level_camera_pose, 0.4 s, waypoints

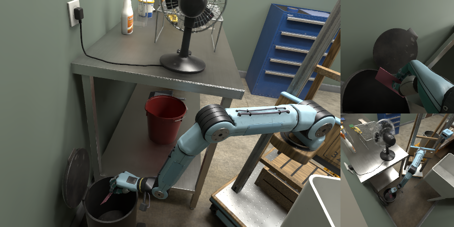R -147 887 599, -56 82 15, -79 -58 19, 0, tips 16 39 124, 22 53 126, 4 52 123, -12 50 122, -28 50 109. Camera 1300, 7 59 81, 99 -12 0
R463722400444582515421442519000t500500500i500500500m500500500r500500500l500500500

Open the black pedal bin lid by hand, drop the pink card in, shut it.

R463727400444582512420443517000t500510497i499490496m500499500r500498499
